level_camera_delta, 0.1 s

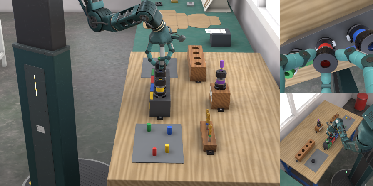R 78 705 1792, -1 100 0, -82 -1 -58, 36, tips 0 -28 151, 22 13 151, -23 13 151. Base. Camera 849, 0 42 91, 100 1 0

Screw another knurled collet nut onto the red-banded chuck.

R500499500500553500485t500517493i478488489m521488489 B500500500
